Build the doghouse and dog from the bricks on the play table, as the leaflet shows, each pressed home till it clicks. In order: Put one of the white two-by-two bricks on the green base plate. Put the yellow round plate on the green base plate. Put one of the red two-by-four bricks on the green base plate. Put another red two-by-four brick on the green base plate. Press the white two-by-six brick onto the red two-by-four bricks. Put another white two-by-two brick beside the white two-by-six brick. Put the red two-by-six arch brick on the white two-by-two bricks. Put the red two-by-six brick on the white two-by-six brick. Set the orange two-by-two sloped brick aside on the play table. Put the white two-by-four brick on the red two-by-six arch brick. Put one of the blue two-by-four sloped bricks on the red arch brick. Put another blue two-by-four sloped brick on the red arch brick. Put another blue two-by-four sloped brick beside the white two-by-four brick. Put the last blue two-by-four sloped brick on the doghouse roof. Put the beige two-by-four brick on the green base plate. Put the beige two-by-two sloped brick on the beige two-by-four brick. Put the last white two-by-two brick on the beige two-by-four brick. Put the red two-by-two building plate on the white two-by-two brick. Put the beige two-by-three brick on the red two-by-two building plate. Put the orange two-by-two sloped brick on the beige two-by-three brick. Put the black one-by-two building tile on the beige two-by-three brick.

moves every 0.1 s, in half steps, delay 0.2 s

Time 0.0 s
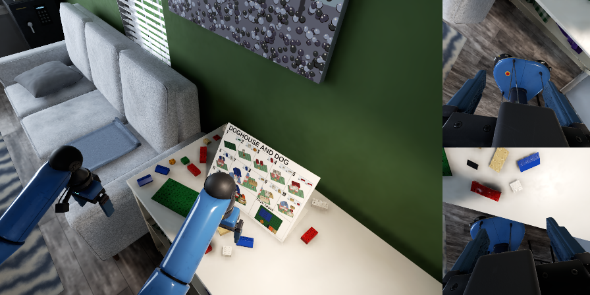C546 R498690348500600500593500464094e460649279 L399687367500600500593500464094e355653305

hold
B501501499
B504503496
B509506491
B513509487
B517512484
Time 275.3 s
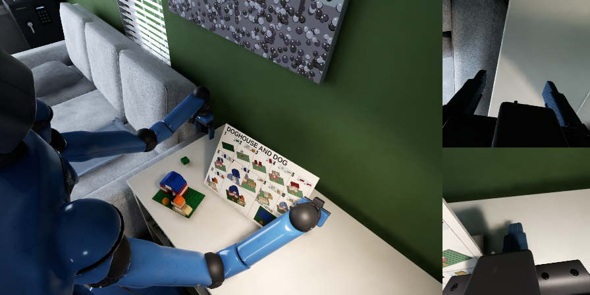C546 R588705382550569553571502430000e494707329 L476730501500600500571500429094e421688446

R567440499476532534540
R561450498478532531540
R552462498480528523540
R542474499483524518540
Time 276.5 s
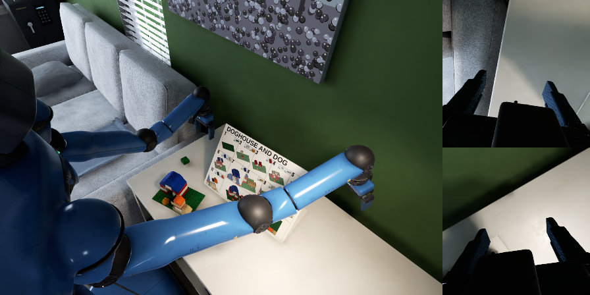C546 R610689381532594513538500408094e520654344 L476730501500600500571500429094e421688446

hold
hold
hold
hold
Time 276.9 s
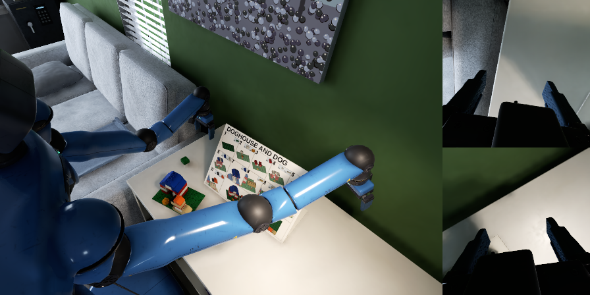C546 R610689381532594513538500408094e520654344 L476730501500600500571500429094e421688446

hold
hold
hold
hold
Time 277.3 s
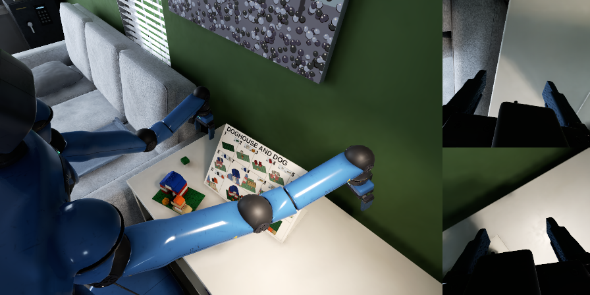C546 R610689381532594513538500408094e520654344 L476730501500600500571500429094e421688446

done
